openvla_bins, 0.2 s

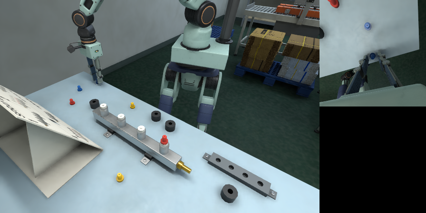R -320 -147 900, -2 77 63, -77 -42 48, 34. Base. Camera 496, 3 -77 -63

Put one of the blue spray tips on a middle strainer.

128 128 128 128 128 128 0 128 128 128
